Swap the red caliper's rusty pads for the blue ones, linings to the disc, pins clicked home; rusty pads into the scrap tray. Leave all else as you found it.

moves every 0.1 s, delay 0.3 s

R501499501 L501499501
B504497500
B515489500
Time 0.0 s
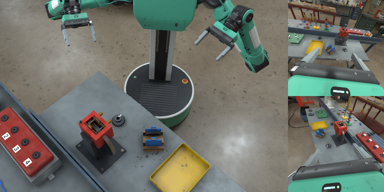C556 R428712467527552419413478456110e370744567 L564705447430540440435500576110e648764486

B527479500
B534473500
B535473500
B528479500
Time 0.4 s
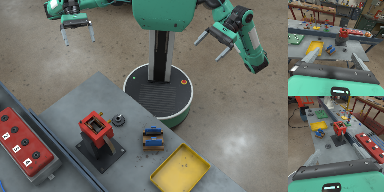C556 R426711464527552419413477457110e368744565 L562704444430539440435500576110e646764484

B515488500
hold
hold
hold
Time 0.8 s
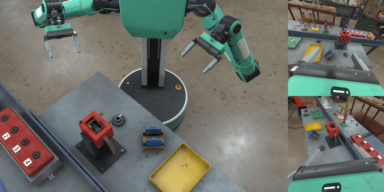C556 R412713449527553420413479456110e356744552 L547705429430541441435500576110e633764471

hold
R497502497 L497501497
hold
hold
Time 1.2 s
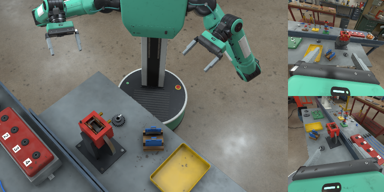C556 R414712452527552419413478457110e355744551 L549705432430540440435500576110e633764470

hold
hold
L500500500
L495501498501500499500
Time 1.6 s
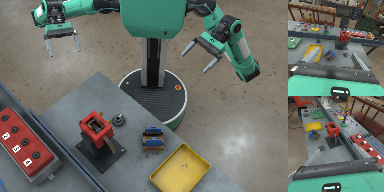C556 R413712451527552419413478456110e355744551 L548705431430540441435500576110e632764470

L489503496
L480506491502499497500
L470510486504499496496
L462513482505499495500
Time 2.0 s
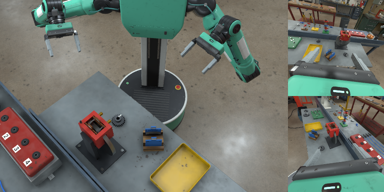C556 R413712451527552419413478457110e355744551 L547705430431541441435500576110e632763469

L459515480505499494495
L458514480506499494500e462493471
L457514480506499494490e459493472
L457515479506498493500e460491475
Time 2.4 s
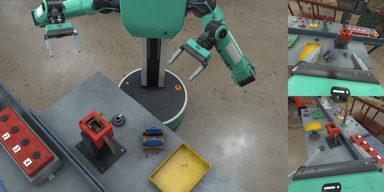C556 R413713451527553419413478457110e355744551 L532710423434549443434500575101e624760460

L458515479507498493483e461490478
L459515479507499493500e460489480
L460515479507499492480
L460515478508498492500
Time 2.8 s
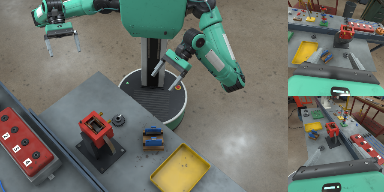C556 R413712451527552419413478457110e355744551 L513717414441561446432500574081e607756448

L460515478509498492487
L460516479509498492500
L461517479508498492493
L460518479508499492500
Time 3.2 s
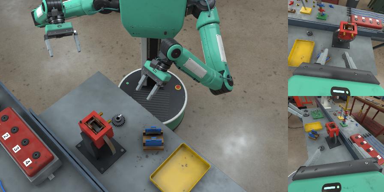C556 R413713451527552419413478457110e355744551 L494724404451574453431500572044e590751440

L461517480508499493500e456486496
L465516482507498494500
L470514484506498494500
L479510489504499496500
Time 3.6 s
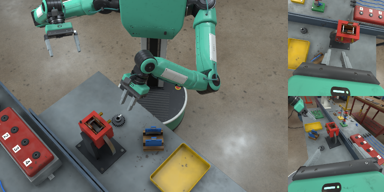C556 R413713451527552419413478457110e355744551 L476732395462585462429500571034e572743435

L487506494502500499497
L495502498501500500500
hold
hold
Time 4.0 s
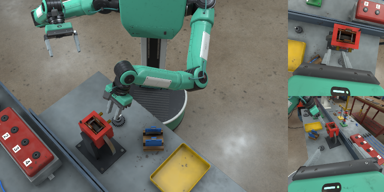C556 R412713451527552419413478457110e355744551 L463737389471590468428501569034e556737435

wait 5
L502498501
hold
hold
hold
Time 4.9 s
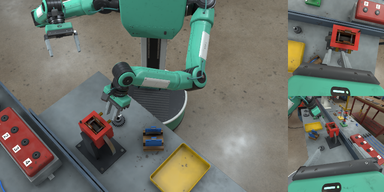C556 R413713451527552419413478456110e355744551 L462738388471590469428500569031e555736435

L500503502
L499508502
L497515501
L496519500500500500497
L497518500
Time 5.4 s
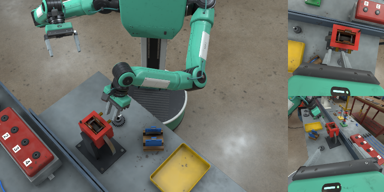C556 R413713451527552419413478456110e355744551 L462739389471590469428500569031e555736435

L499514500
L500508500
L500504500
hold
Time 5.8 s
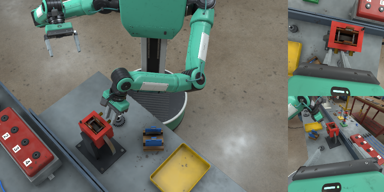C556 R413713451527552419413478456110e355744551 L460747388471591469428500569028e555740436

hold
L501499501500500500472
hold
hold
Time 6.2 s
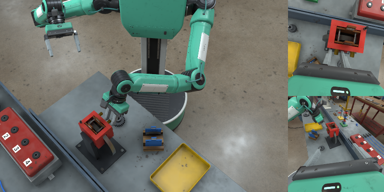C556 R413713451527552419413478456110e355744551 L460749388471590469428500569028e555741437

hold
L502498502
L504498504
L507498508
L514498515e508510502
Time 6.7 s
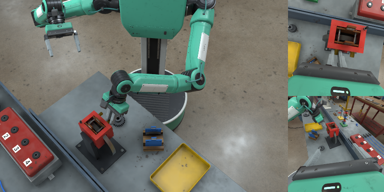C556 R413713451527552419413478456110e355744551 L460749388471591469428500569012e555741437

L521498523
L525498527
L525498527e521504499
L522499525e523498497
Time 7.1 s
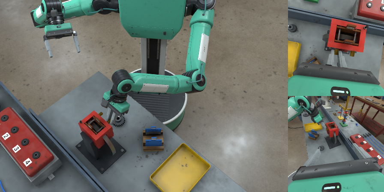C556 R412713450527553419413478457110e355744551 L461749389470590468428500569013e557743437

L519498521e518498498
L513500514500500500500
L504502505498500502500
L500504500497500503500
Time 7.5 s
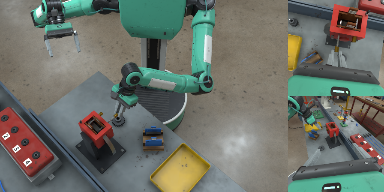C556 R412713451527552419413478456110e355744551 L470749398470590468428500569013e566746437

L500503499497500503500
L501502501497500503500
L501501501498500502516
hold
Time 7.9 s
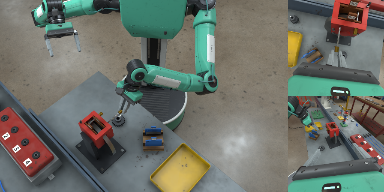C556 R413713451527552419413478456110e355744551 L473750401468589466428500569013e571748438

L501499501
hold
L501498501
L501494501
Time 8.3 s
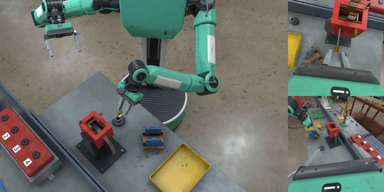C556 R413712451527552419413478456110e355744551 L473751401466587464428500569029e572750438

L501488500
L499482500
L495478499
L484483498501500499500
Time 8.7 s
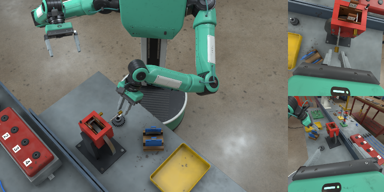C556 R413713451527552419413478456110e355744551 L473749401465587464428500569029e572749438

L473490497503500498500
L464496495503500497500
L462499495503500497500
L469503496502500498500
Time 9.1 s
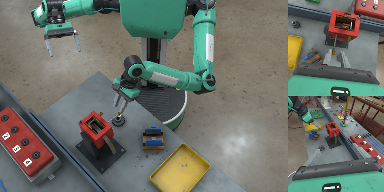C556 R413712451527552419413478457110e355744551 L468742400466588465428500569029e567744436

L479508497501500499500
L490513498
L497514498e495509504
L500510499
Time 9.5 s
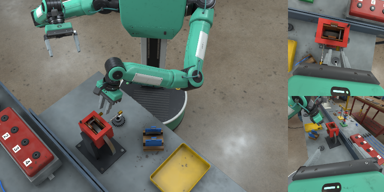C556 R412713451527552419413478457110e355744551 L452743398471590469428500569029e552737436

L501506501500500500500
L501502501
hold
hold
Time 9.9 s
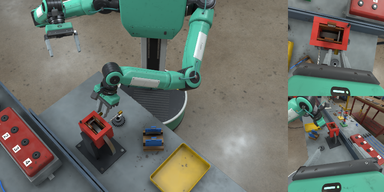C556 R413713451527552419413478456110e355744551 L450748397471590469428500569029e549739437

L502499501500500500471
hold
hold
hold
hold
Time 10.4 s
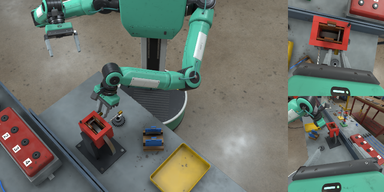C556 R413713451527552419413478456110e355744551 L450749397471591469428500569018e549739437

L503499504
L507499507
L513498514
L519498521
L523498525
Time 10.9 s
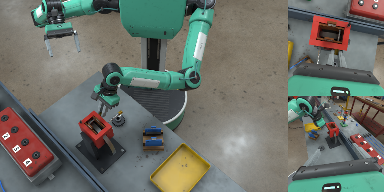C556 R412713450527553419413478456110e355744551 L450749397470590469427500569012e549739437

L524497527
L521498524e518504499
L516498519e518496496
L509500510499500501500e513497497
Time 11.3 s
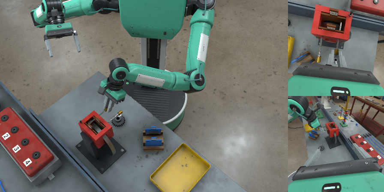C556 R412713451527552419413478456110e355744551 L457749405470590468428500569012e555743437

L503503503498500503500
L501503501497500503500
L501503501496500503500
L501502501
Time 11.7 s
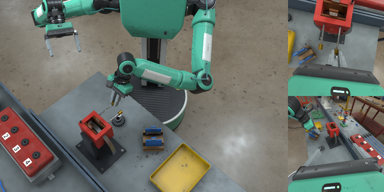C556 R413712451527552419413478456110e355744551 L463749411469590468427500569012e563743436

L501501501498500502500
hold
hold
hold
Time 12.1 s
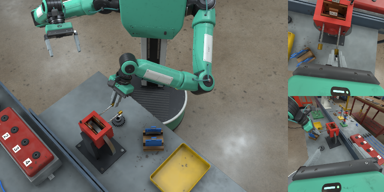C556 R413712451527552419413478456110e355744551 L463750411466587464427500569012e566746437

L501499501500500500516
hold
hold
hold
L501495501
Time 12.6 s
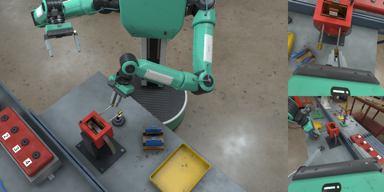C556 R413713451527552419413478456110e355744551 L463751411465586463427500569021e566746437

L501489501
L502482499
L504476497
L509479492
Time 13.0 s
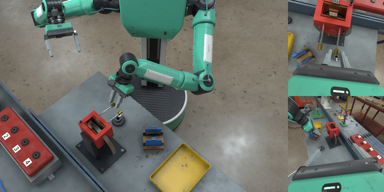C556 R413713451527552419413478456110e355744551 L463750411465586463427500569028e566746437

L517489482
L520500478501500500500
L519508481
L512513489500499500500
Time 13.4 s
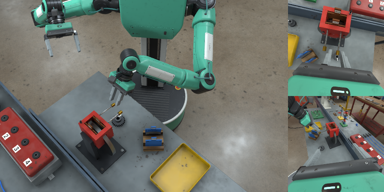C556 R412713451527552419413478456110e355744551 L465742408466586463428500569028e566741435

L506517496
L501516500
L501511501
L501505501
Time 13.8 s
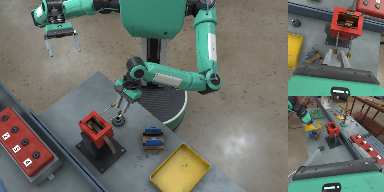C556 R413712451527552419413478456110e355744551 L472746400466587464427500568028e572742435

hold
hold
L501498501500500500472
hold
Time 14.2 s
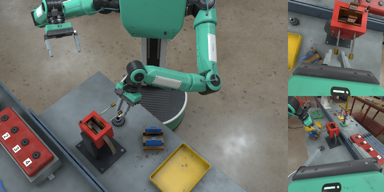C556 R413713451527552419413478456110e355744551 L471750400466587464427500568028e573745436

hold
hold
L502499501
L503499502
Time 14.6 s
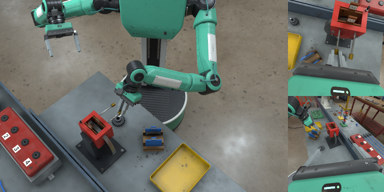C556 R413713451527552419413478456110e355744551 L471750400466587464427500568013e573745436

L504499504500501500500
L504499504
L504499504
hold
hold
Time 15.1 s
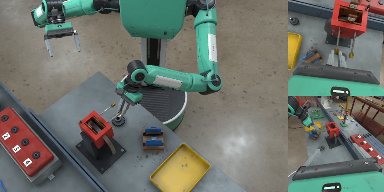C556 R413713451527552419413478456110e355744551 L472750401466587464427500569013e574745436

L501499501
hold
L501499501500500500516
hold
hold
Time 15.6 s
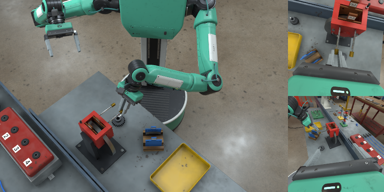C556 R413713451527552419413478456110e355744551 L473750401466587464427500569013e575745436

hold
L501498501
L501494501
L501487501
L500478500
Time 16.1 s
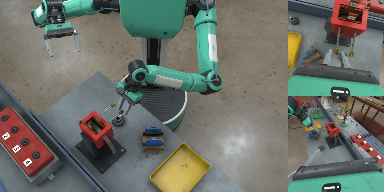C556 R413713451527552419413478456110e355744551 L473750401466587464427500569029e575745436

L496473497e488485495
L486473491501500499500e477482495
L474476483501500499512
L465483478502500498500
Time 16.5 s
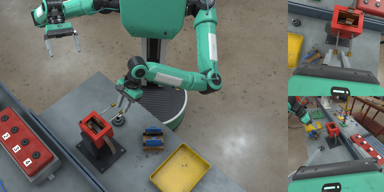C556 R413712451527552419413478456110e355744551 L472744401466587464427500569029e573742435

L462491476502500498510
L467501477501500499500
L474509481501500499500
L484514487
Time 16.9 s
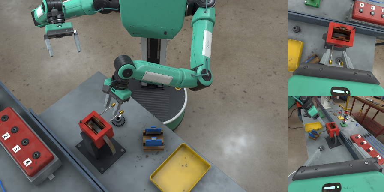C556 R412713451527552419413478457110e355744551 L460735393469589467427500569042e560732433

L492516493
L498512497
L500506500
L501503501
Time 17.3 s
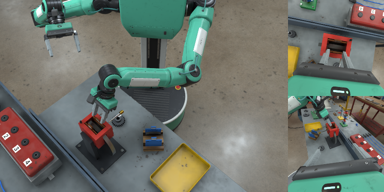C556 R413713451527552419413478457110e355744551 L449740386470590469428500569042e547727435

hold
hold
hold
L500499501
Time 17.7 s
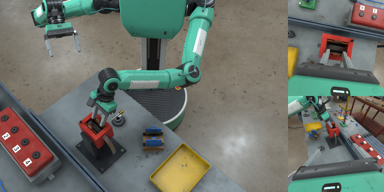C556 R413712451527552419413478456110e355744551 L448743385470590468428500569042e547728435

L500500501500500500460
L500500501500500500460
L501499501500500500464
hold
L501498501
L501492501
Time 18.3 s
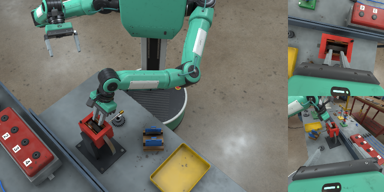C556 R413713451527552419413478456110e355744551 L448743385470590468428500569024e546728435

L501484501
L501470502
L501459502
L501454501e490474500
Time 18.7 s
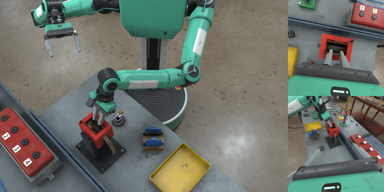C556 R413713451527552419413478456110e355744551 L448741385470590469428500569024e546728435

L503457500499499501500e491476500
L511466495499496501500e500484500
L522476488498491502500e510490497
L533487482497486502500e519497495
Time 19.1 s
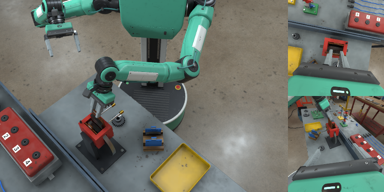C556 R413713451527552419413478456110e355744551 L448728385470590469428500569024e544719434

L539492478496483502500e521502495
L542497477496482502500e524504495
L542501478496482501500e524505496
L543505478495481501500
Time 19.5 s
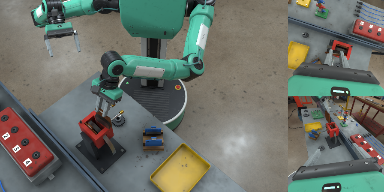C556 R413713451527552419413478456110e355744551 L458717379473588461417500556024e548714433

L543509478495481501500
L544514479496482501500
L545518480496482501500e526509499
L545524480495481500500e528507500
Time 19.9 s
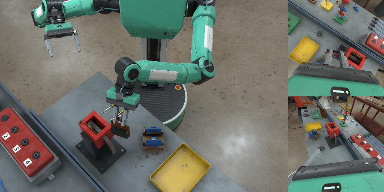C556 R413713451527552419413478456110e355744551 L476719368484584449405501531024e559717431

L545527481495481500500
L543530483495482500500e523508501
L541532485496482499500e521506502
L540532486496482499500e516507502
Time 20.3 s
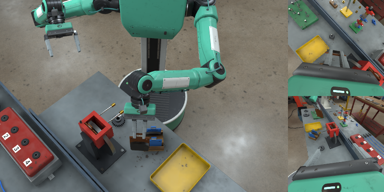C556 R413713451527552419413478456110e355744551 L495728358499580441400501503024e571721430

L539532487496483499500e515504502
L538532488496483498500e512502502
L537532489496483498500e509498501
L535532490496484498500e503503500
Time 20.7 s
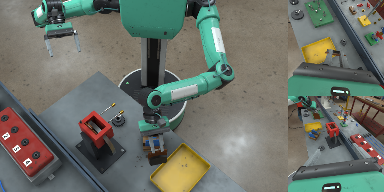C556 R413713451527552419413478456110e355745551 L512743350516577438403500476024e581725431

L534530490496484498500e501505501
L532531491496485498500e498503500
L530528492497486498500e495504500
L523520495498490499500e495501499
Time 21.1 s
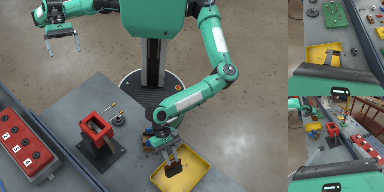C556 R413713451527552419413478456110e355745551 L527758344533572439412501453024e586725432

L514512498498494500500e496497498
L507503500498497500500e496498498
Le497499499
hold
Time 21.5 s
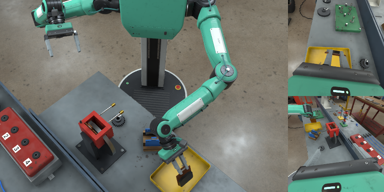C556 R413713451527552419413478456110e355745551 L537769340545569443421501439024e586727432

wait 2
L501498501
L500502501500500499507
L500508500
L499516499499500499500
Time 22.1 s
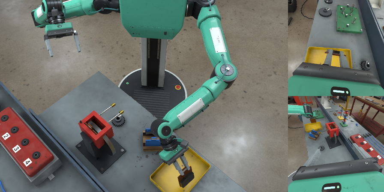C556 R413713451527552419413478456110e355745551 L539770340546569444423500436024e586725432

L499524498
L495527503500500500500
L489522511503500502500
L485517518505500505500
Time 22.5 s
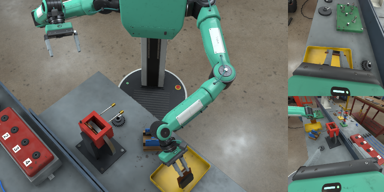C556 R413713451527552419413478456110e355745551 L538774339547568444423500436024e584727432

L485518520508500507500
L487521518509500508500
L489524515510500508500
L492524512509500507500
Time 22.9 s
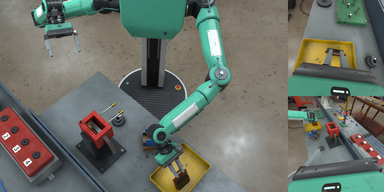C556 R413713451527552419413478456110e355745551 L535783342545570445423500436024e582732433

L494522510508500506500
L496518508507500506500
L498514506506500505500
L499511504505500503500
